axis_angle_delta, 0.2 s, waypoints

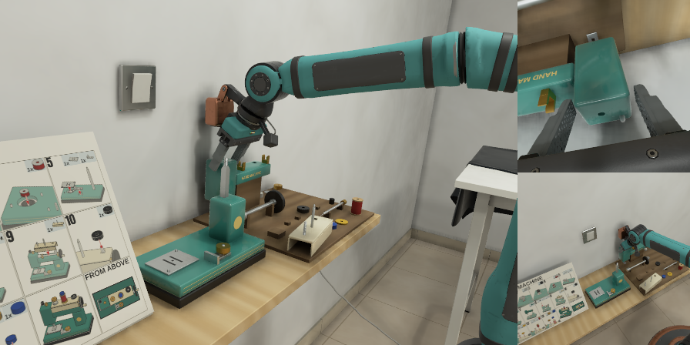R 670 128 151, 47 5 -88, -10 99 0, 68. Base. Camera -19 846 405, 61 -75 -27, -76 -65 7

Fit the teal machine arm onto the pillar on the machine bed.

position: 0.0 0.0 -0.6
base: 0.0 0.0 0.0
